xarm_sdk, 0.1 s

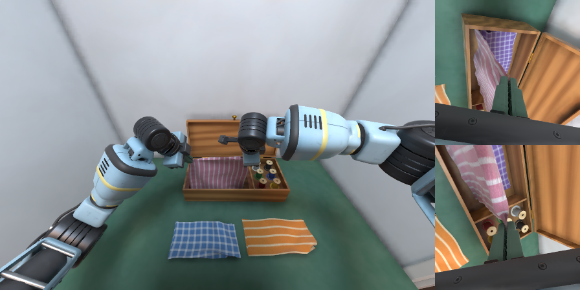R 555 -119 228, 45 -15 -88, 89 -1 46, 2. L 554 107 224, 43 -28 -86, 89 -1 46, 2. Base. Head 0 38. Camera 153 0 608, 79 0 -62, 0 -100 0
right.set_servo_cartesian([555.3, -118.7, 228.0, 152.6, 7.3, 85.9])
right.set_gripper_position(16)
left.set_servo_cartesian([554.3, 107.2, 223.7, 152.0, 14.2, 82.0])
left.set_gripper_position(16)
base.move(0.0, 0.0, 0.0)
head.move(-0.1, 38.0)

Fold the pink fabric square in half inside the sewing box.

right.set_servo_cartesian([565.5, -118.8, 218.3, 153.0, 7.4, 86.0])
right.set_gripper_position(0)
left.set_servo_cartesian([563.3, 107.3, 212.5, 152.4, 14.3, 82.1])
left.set_gripper_position(0)
base.move(-0.1, 0.2, 0.0)
head.move(-0.2, 38.0)
